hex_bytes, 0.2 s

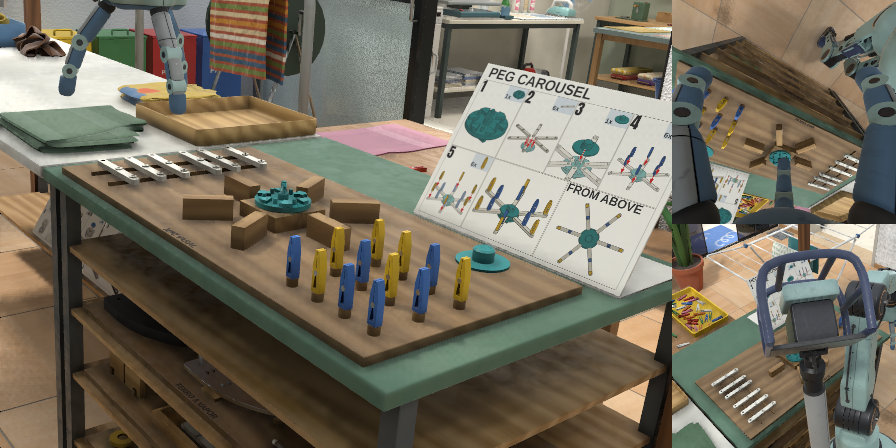R -206 182 956, 0 100 0, -63 0 78, 142, tips 0 -82 147, 71 41 147, -71 41 147. Base. Camera 1302, 3 32 95, 100 -8 0

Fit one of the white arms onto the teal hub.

7869208678007FF81C1C18008998007807B38008807B3800800800800
